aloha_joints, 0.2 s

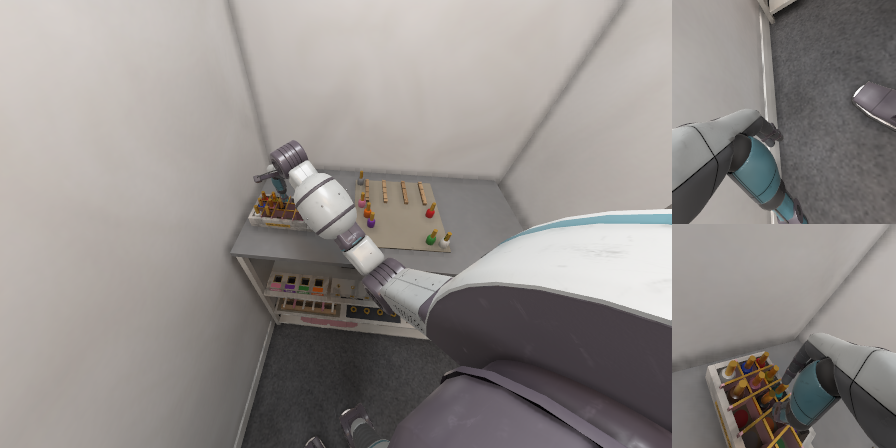R joints 36 12 -11 98 7 -84 17, 771 -205 972, 5 0 -100, 100 -8 5, 18, tips 21 31 153, 22 86 155, 9 53 90. L joints -10 11 -4 49 1 -23 -5, 78 366 272, -48 25 -84, -86 9 51, 119, tips 22 14 152, 30 -130 154, 6 -130 154. Torso joints 563. Base. Head -32 49. Camera 102 -40 1541, 56 -35 -75, -52 -85 0
[-0.180, 0.193, -0.064, 0.858, 0.011, -0.405, -0.094, 1.00, 0.022, 0.014, 0.152, 0.030, -0.130, 0.154, 0.006, -0.130, 0.154, 0.636, 0.216, -0.196, 1.703, 0.124, -1.473, 0.291, 0.15, 0.021, 0.031, 0.153, 0.022, 0.086, 0.155, 0.009, 0.053, 0.090, 0.563, 0.000, 0.000, 0.000, -0.550, 0.849]

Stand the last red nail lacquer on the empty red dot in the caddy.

[-0.180, 0.193, -0.064, 0.860, 0.010, -0.405, -0.094, 1.00, 0.022, 0.014, 0.152, 0.030, -0.130, 0.154, 0.006, -0.130, 0.154, 0.607, 0.259, -0.151, 1.776, 0.153, -1.530, 0.283, 0.15, 0.021, 0.031, 0.153, 0.022, 0.085, 0.155, 0.009, 0.053, 0.092, 0.563, 0.000, 0.000, 0.000, -0.549, 0.848]
